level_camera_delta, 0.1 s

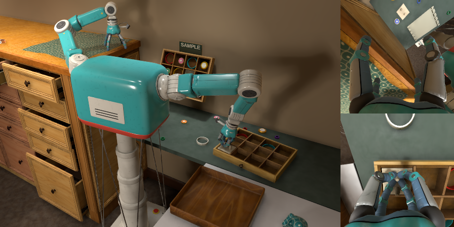R 272 962 1336, -19 97 15, 98 18 9, 7, tips 0 -10 123, 10 0 123, 0 11 123, -11 0 123. L -340 560 1795, 0 100 0, 90 0 -43, 126, tips 0 73 123, 73 0 123, 0 -73 123, -73 0 123. Base. Camera 1021, -1 50 87, 100 2 0

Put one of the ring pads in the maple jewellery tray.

R500506500500500500493t500516490i478500486m500477485r524500484 L500500500 B500500500
